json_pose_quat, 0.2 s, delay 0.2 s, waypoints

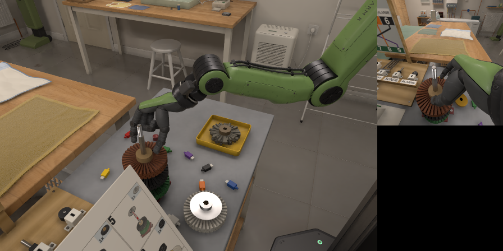R 617 -212 176, 37 37 -85, 71 -70 1, 35, tips 14 12 125, 14 80 126, 7 44 67, -10 41 60. Camera 604 251 594, -15 -76 -63, -98 21 -1
{"arm": {"position": [0.617, -0.212, 0.176], "rotation": [0.103, -0.886, -0.373, -0.255], "gripper": 0.035, "thumb": [0.014, 0.012, 0.125], "index": [0.014, 0.080, 0.126], "middle": [0.007, 0.044, 0.067], "ring": [-0.010, 0.041, 0.060]}}

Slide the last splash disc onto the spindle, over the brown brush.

{"arm": {"position": [0.574, -0.218, 0.190], "rotation": [0.105, -0.883, -0.382, -0.253], "gripper": 0.037, "thumb": [0.015, 0.012, 0.125], "middle": [0.006, 0.044, 0.073], "ring": [-0.010, 0.040, 0.065]}}
